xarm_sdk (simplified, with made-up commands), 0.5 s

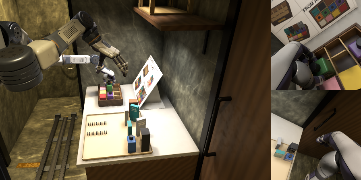R 587 91 447, 0 0 -100, 100 0 0, 96, tips 15 -12 123, 21 106 124, 4 106 125, -13 107 122, -28 104 102. L 452 662 100, -4 -1 -100, -96 -26 4, 23, tips 15 -20 124, 15 -71 125, 7 -45 63, -10 -43 55, -22 -42 50. Base. Camera 743 -685 772, -6 88 -47, 100 8 1
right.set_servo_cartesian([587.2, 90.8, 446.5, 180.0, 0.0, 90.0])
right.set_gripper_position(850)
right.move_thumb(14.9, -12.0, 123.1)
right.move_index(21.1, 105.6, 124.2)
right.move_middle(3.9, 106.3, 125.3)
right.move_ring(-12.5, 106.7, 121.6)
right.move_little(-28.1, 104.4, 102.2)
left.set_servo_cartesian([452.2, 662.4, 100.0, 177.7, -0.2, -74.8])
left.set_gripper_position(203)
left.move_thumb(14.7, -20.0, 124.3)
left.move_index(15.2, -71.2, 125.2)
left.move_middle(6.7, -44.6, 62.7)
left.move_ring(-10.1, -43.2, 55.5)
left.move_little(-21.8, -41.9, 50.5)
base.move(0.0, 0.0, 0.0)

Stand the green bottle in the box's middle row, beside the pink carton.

right.set_servo_cartesian([587.1, 90.7, 446.6, 180.0, 0.0, 90.0])
left.set_servo_cartesian([452.2, 662.3, 83.7, 177.8, -0.1, -74.8])
left.set_gripper_position(65)
left.move_thumb(17.2, -40.2, 119.3)
left.move_index(17.4, -52.8, 120.3)
left.move_ring(-10.2, -43.5, 55.3)
left.move_little(-21.4, -41.9, 50.5)
